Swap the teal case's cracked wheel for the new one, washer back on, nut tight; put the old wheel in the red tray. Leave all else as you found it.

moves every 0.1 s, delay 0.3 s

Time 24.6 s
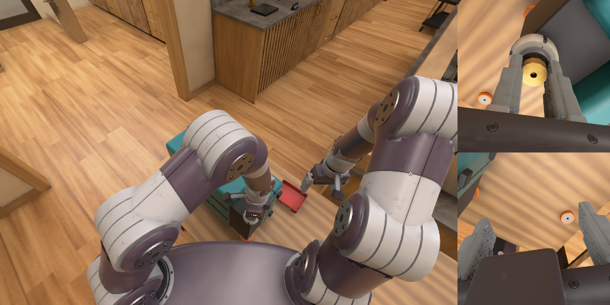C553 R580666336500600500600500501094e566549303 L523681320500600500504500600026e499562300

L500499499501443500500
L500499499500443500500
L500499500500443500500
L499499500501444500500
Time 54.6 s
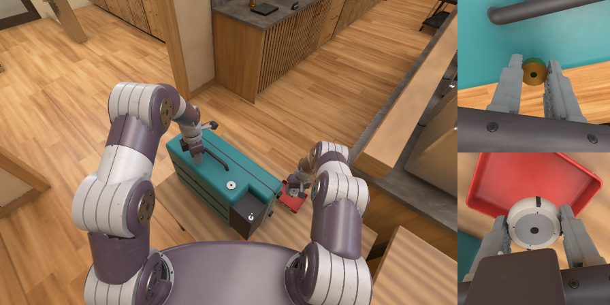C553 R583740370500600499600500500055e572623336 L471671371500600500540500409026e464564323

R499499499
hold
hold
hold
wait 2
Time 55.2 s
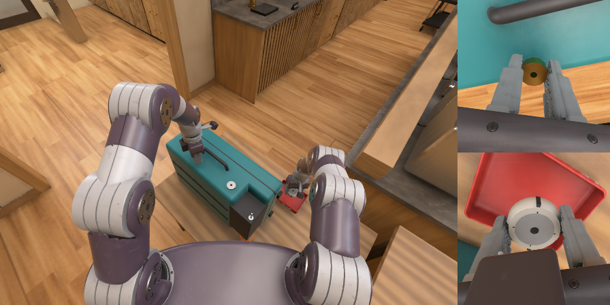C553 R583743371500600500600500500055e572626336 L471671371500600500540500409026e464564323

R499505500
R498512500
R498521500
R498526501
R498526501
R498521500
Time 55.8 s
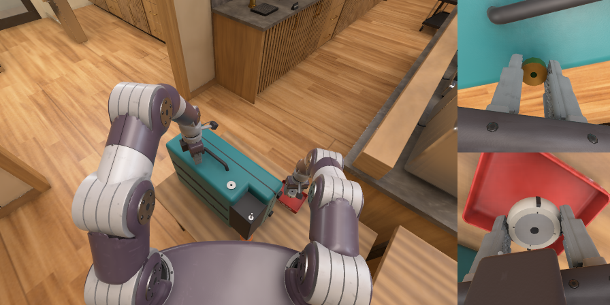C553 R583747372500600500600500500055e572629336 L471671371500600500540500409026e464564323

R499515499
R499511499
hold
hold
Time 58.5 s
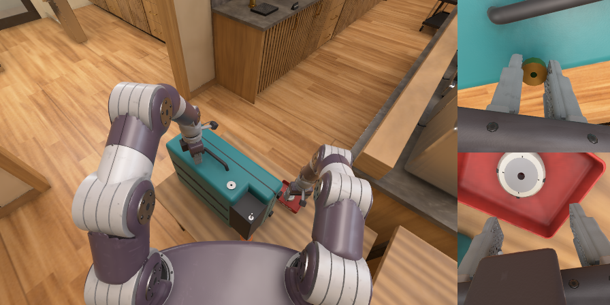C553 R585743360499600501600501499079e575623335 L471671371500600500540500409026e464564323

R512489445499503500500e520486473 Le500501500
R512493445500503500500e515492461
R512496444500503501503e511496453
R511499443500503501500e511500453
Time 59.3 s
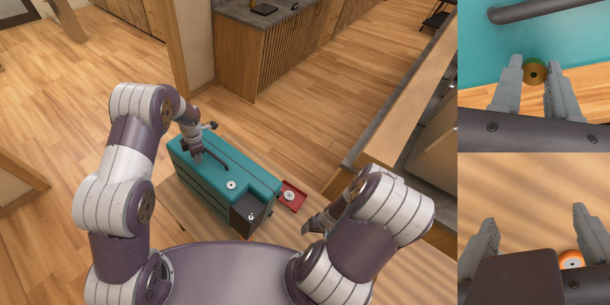C553 R596737316499600500600501491082e588611310 L471671372500600500541500409026e464565323

R509515446500503500500e515514460 Le500500502
R508514450500503500500e515514463 Le500500502
R507513455e513513466 Le500500502
R506510465501502499500e510510472
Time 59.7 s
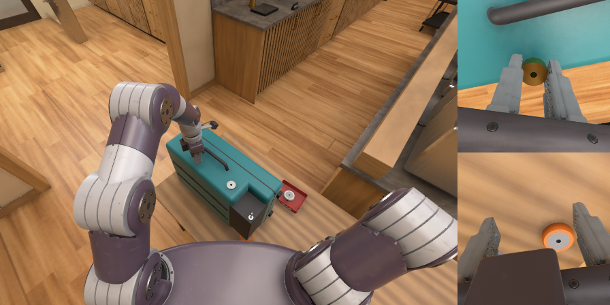C553 R601741294499600500599501487082e591615290 L471671372500600500541500409026e464564324

R505507476e504508479 Le500500501
R503503487e498505487
Re495502494
hold
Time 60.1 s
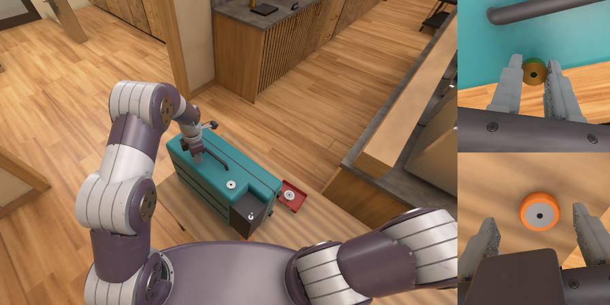C553 R604746277499600500599501484082e597619277 L471671372500600500540500409026e464564324

hold
hold
hold
R499507497500500500496e509507499 Le500499500
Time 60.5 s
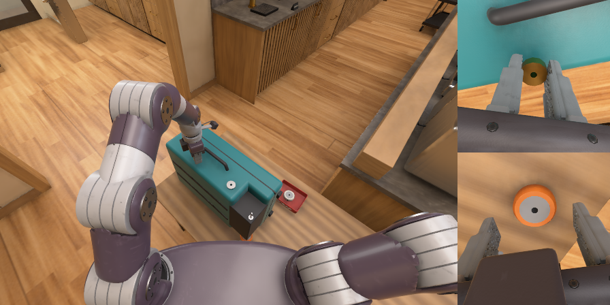C553 R605747275499600500599501483082e597621274 L471671372500600500541500409026e464564324

R498514495500500500493e512514499 Le500498500
R498520496e510520499 Le501499501
R499522497e507522499 Le501499501
R499520498
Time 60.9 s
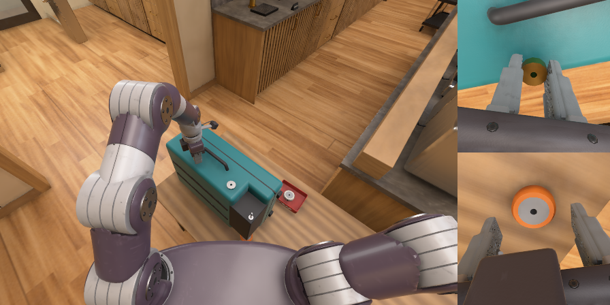C553 R605749275499600500599501484075e598622274 L471671372500600500540500409026e464564324

R499515499
R499508499
hold
hold
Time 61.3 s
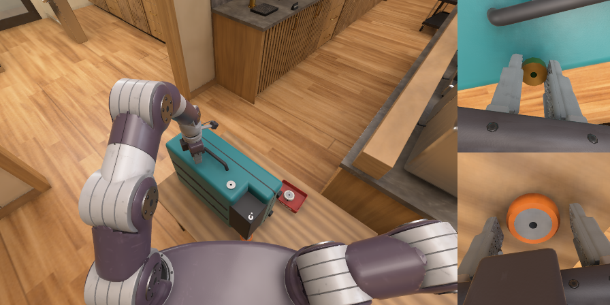C553 R604758274499600500599501484075e601630273 L471671372500600500540500409026e464563325

R499499500500500500460
R499499500500500500460
R499499499500500500460
R499499499501500500490
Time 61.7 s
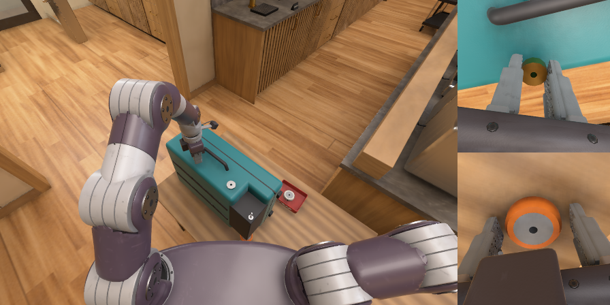C553 R604760274499600500599501483075e601633273 L471671372500600500541500409026e464563325

R499499499501500500490
R499499499500500500490
hold
hold
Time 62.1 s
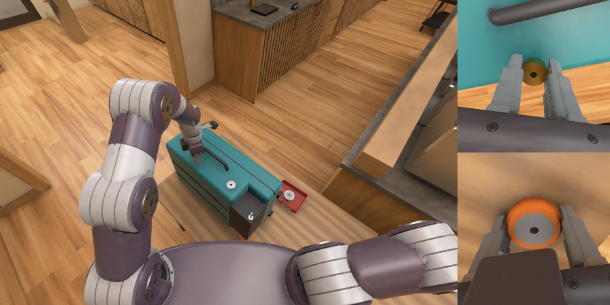C553 R604760274499600500599501484057e601633273 L471671372500600500540500409026e464563325

hold
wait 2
R499492500
R499483500
R497474503
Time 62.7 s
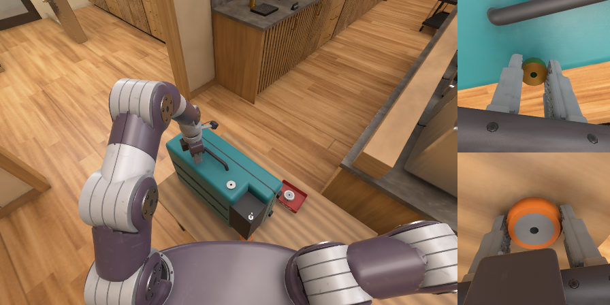C553 R604760274499600500599501484057e601633273 L471671372500600500541500409026e464563325

R492469508e502470510 Le500500499
R486463516500500500500e501465520 Le500500498
R482460522
R479459525e492460530 Le500500499
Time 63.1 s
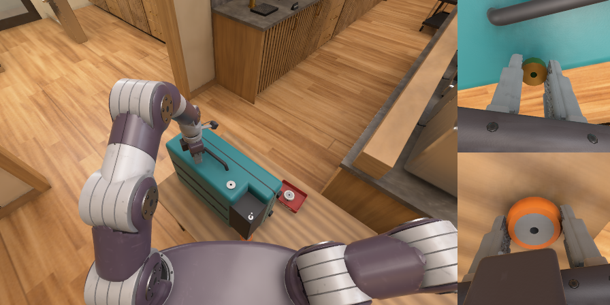C553 R604754274499600500599501483057e601627274 L471671372500600500541500409026e464563325

R478459525
R479458525
R479458525
R479458526501500500500
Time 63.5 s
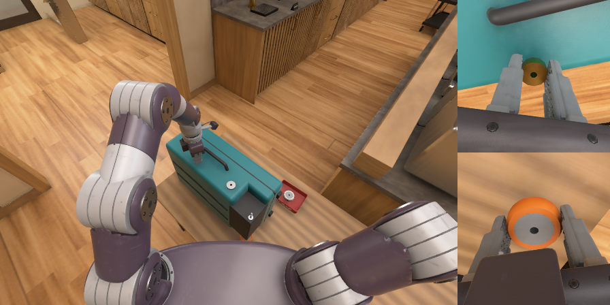C553 R597738283500600499599500483057e599611284 L471672372500600500541500409026e464564324

R478458526
R479458526
R479458525500500501500
R479458525
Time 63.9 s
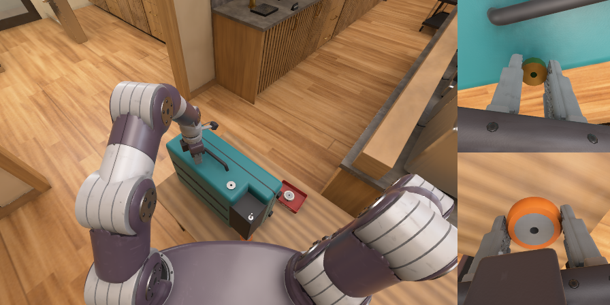C553 R589721294501600500599499483057e590594295 L471672372500600500541500409026e464565324

R479458525
R479459525
R478459526
R474459525
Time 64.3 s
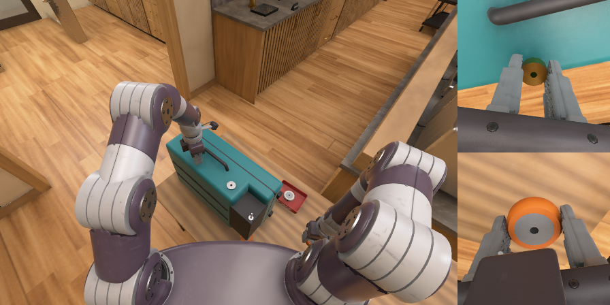C553 R580704305501600500599499483057e576577300 L471672372500600500541500409026e464565324

R469461521
R463465517
R458469515
R453476512
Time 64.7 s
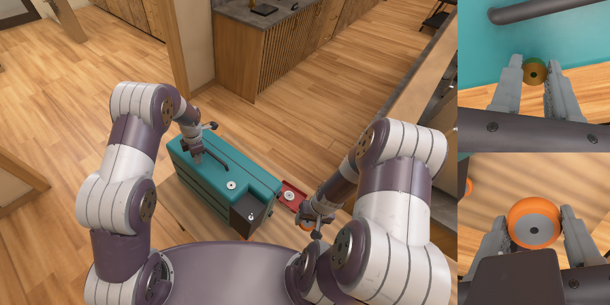C553 R571687316501600500599499483057e563562299 L471672372500600500541500409026e464565324

R450482509
R448490507500500501500
R448495505
R451499503
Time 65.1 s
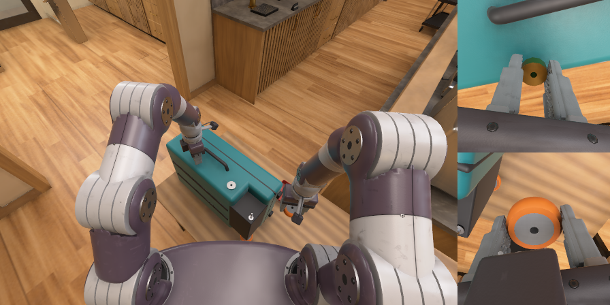C553 R554674323501600500599499483057e552553294 L471672372500600500541500409026e464564324

R458500503
R469500502
R479499500
R489499500
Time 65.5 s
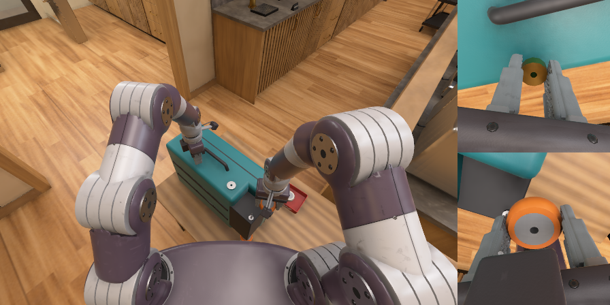C553 R533672325502600500598498483057e541553294 L471672372500600500541500409026e464564324

hold
hold
hold
hold
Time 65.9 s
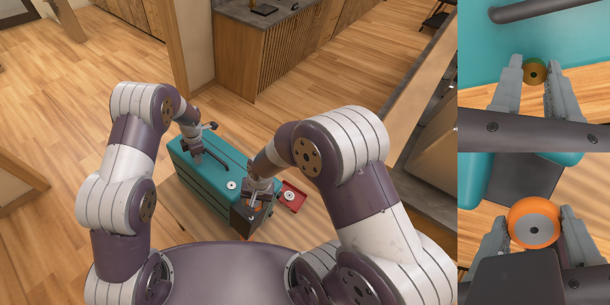C553 R524672326500600500599500483057e537554294 L471672372500600500540500409026e464564324

hold
R499503492
R498506486
R498509485
R499510487
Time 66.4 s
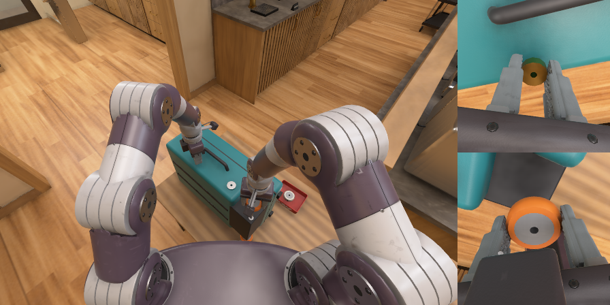C553 R524672326500600500599500483057e537554295 L471672372500600500540500409026e464564324

R500512491
R500512496
R500513499
R500514499
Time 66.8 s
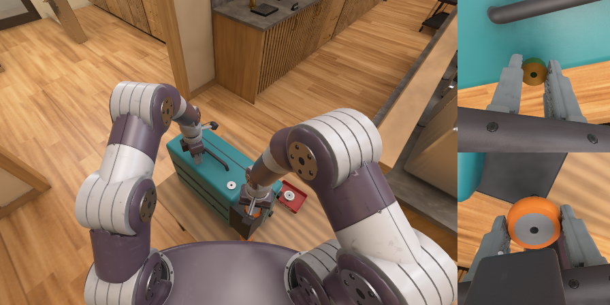C553 R523676321500600500599500483057e535555294 L471672372500600500541500409026e464564324

R500516499
R500517498
R500516499
R500513499
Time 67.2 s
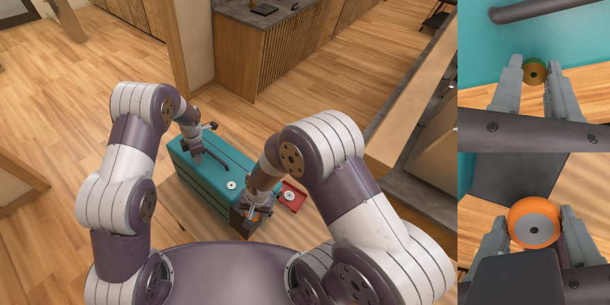C553 R523682320500600500599500483057e533559298 L471672372500600500541500409026e464564324

R500507499
hold
hold
R501499498500500500513
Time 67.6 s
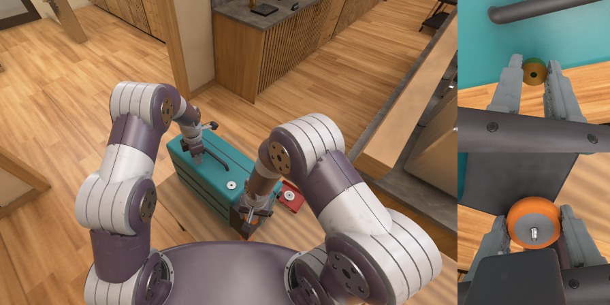C553 R523689320500600500599500483057e531564302 L471672372500600500540500409026e464564324

hold
hold
hold
hold
R500500499
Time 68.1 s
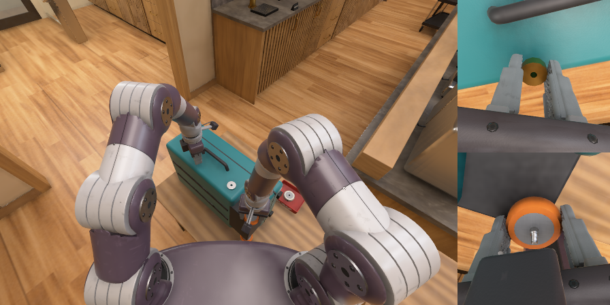C553 R523689320500600500599500483057e531565302 L471672372500600500540500409026e464564324

R500498499
R500491500
R500483500
R500472500
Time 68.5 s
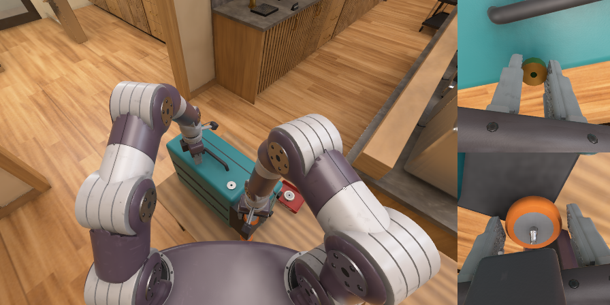C553 R523689320500600500599500483070e531565303 L471672372500600500541500409026e464564324

R498466501500500500497
R491467511
R483475523499500499495
R476485536
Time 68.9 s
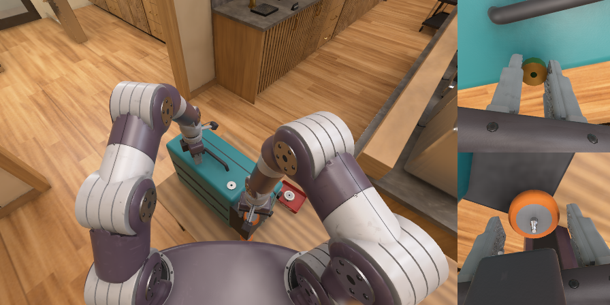C553 R523683320500600500599500483070e533560298 L471672372500600500540500409026e464564324

R471493543499500500496
R471497541
R475497535
R482497525
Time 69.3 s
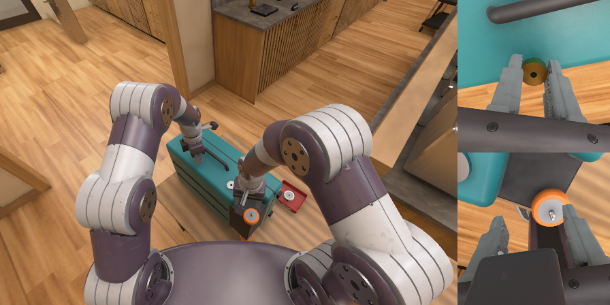C553 R517672329501600500599499483061e533555298 L471672372500600500541500409026e464565325

R488498516
R494499508
hold
R500499500
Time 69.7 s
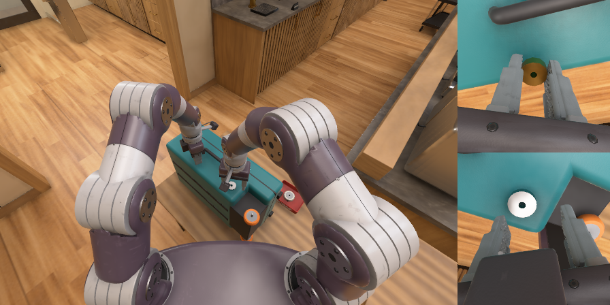C553 R507671343501600499599499483057e528560305 L471672372500600500541500409026e465564324

hold
hold
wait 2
R501499498
hold
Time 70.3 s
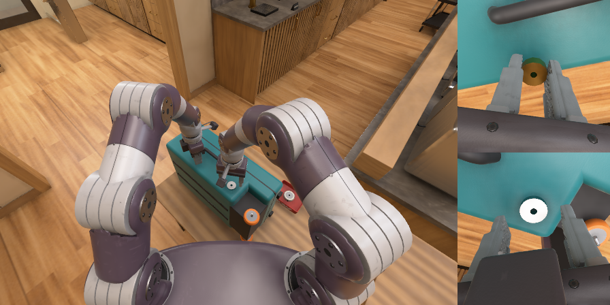C553 R505671346500600499599500483057e527561306 L471672372500600500540500409026e464564324

hold
R501500499
hold
R500503499501500500490
R499510499
R499515499
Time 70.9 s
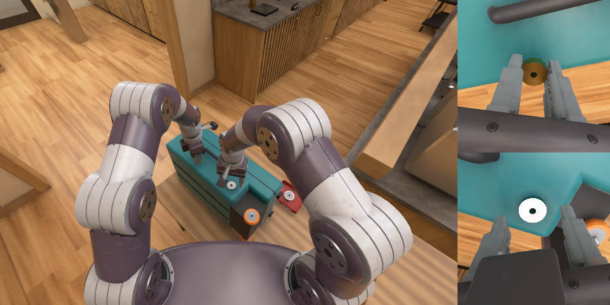C553 R505671346500600499599500483057e527561306 L471672372500600500541500409026e464564324

R500517499
R501512499
R501505499
R500500499
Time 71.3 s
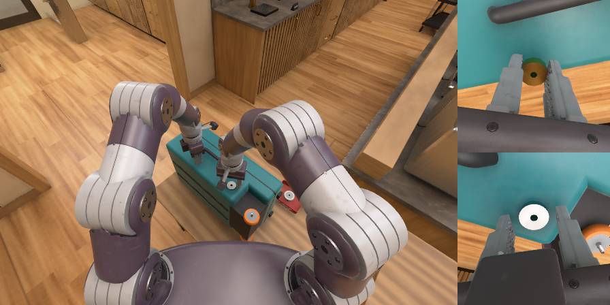C553 R505676346500600500599500483047e526563308 L471672372500600500541500409026e464564324

R500499499
R500499499500500500460
R501499499500500500460
R501499499500500500460
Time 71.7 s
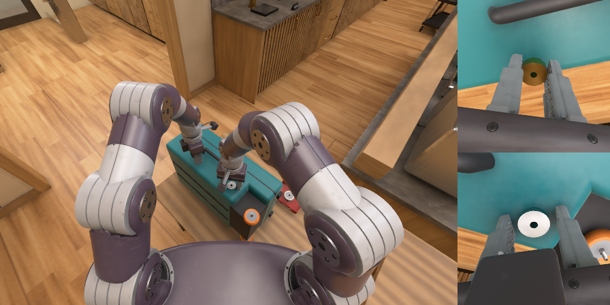C553 R505678346500600500599500483047e525565309 L471672372500600500540500409026e464564324

R500499499500500500490
R500499499500500500490
R500499499501500500490
hold
hold
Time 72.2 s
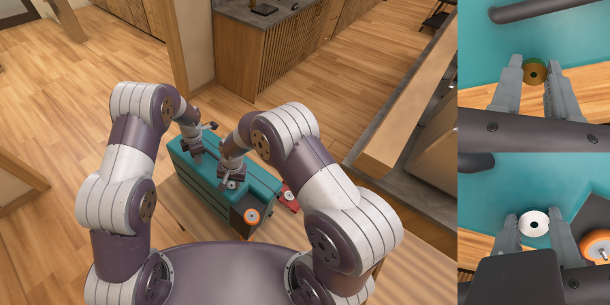C553 R505678346500600500599500483033e525565309 L471672372500600500540500409026e464564324

hold
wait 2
R501492499
R503486496
R510486486
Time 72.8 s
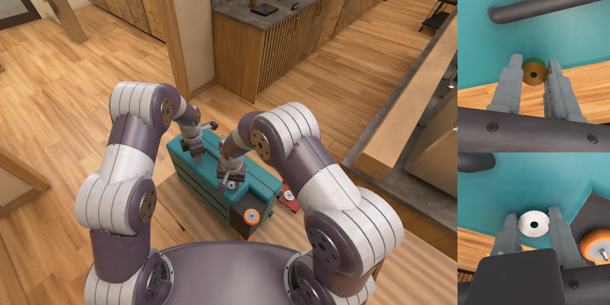C553 R505678346500600501599500483033e525565309 L471672372500600500541500409026e464564324

R519491475
R527495466
R531499462499500500500
R529501463
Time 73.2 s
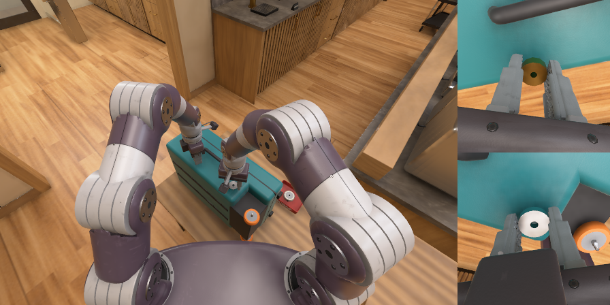C553 R508674343500600501599500483033e527561306 L471672372500600500540500409026e465564324

R525501468
R518500476
R512500484
R506500491
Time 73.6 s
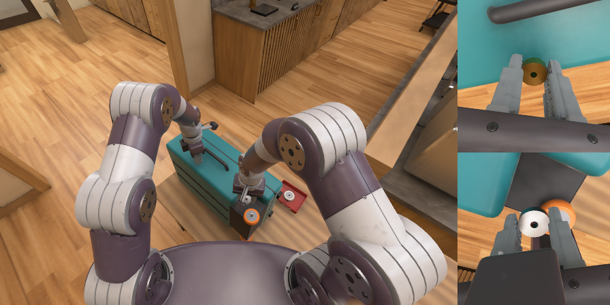C553 R519673329499600501599501483033e533556298 L471672372500600500540500409026e464564324

hold
hold
hold
hold
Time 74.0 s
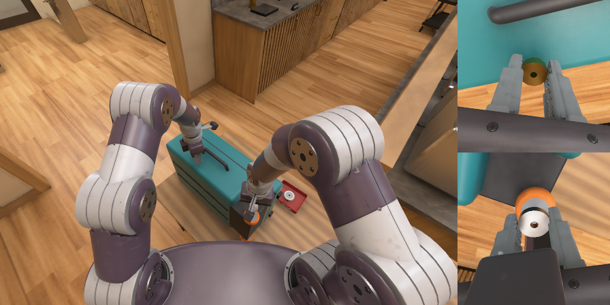C553 R524674323500600500599500483033e536554295 L471672372500600500541500409026e464565324

R500503495
R499507491
R499509491
R499509494
R499509497
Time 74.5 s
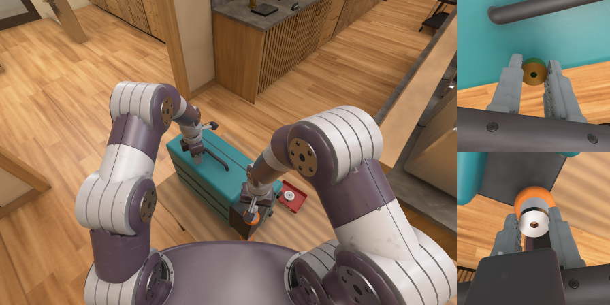C553 R523675322500600500599500483033e536554295 L471672372500600500541500409026e464564324

R500509498
R500510499
R500511498
R500510499
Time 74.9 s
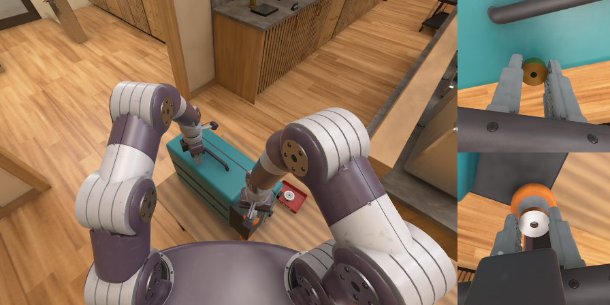C553 R523679320500600500599500483033e534557297 L471672372500600500541500409026e464564324

R500508499
R501505499
hold
hold
